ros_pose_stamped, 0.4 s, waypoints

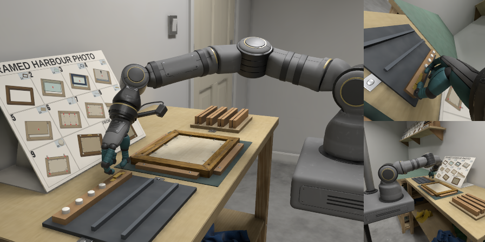R 532 301 33, -1 3 -100, -1 100 3, 17, tips 14 19 90, 14 60 91, 5 37 62. Base. Camera 108 904 352, 39 -88 -27, -91 -40 0
pose: {position: {x: 0.5318, y: 0.3012, z: 0.0330}, orientation: {x: 0.004, y: -1.000, z: -0.015, w: 0.003}}
gripper: {position: 0.0168}
thumb: {thumb_x: 0.0143, thumb_y: 0.0187, thumb_z: 0.0903}
index: {index_x: 0.0143, index_y: 0.0598, index_z: 0.0913}
middle: {middle_x: 0.0049, middle_y: 0.0366, middle_z: 0.0621}
base: {forward: 0.0000, left: 0.0000, turn_left: 0.000}

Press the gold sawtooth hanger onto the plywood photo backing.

pose: {position: {x: 0.5324, y: 0.3003, z: 0.0220}, orientation: {x: -0.001, y: -1.000, z: -0.016, w: -0.001}}
gripper: {position: 0.0170}
thumb: {thumb_x: 0.0142, thumb_y: 0.0188, thumb_z: 0.0900}
index: {index_x: 0.0143, index_y: 0.0597, index_z: 0.0913}
middle: {middle_x: 0.0048, middle_y: 0.0366, middle_z: 0.0614}
base: {forward: 0.0000, left: -0.0002, turn_left: 0.000}
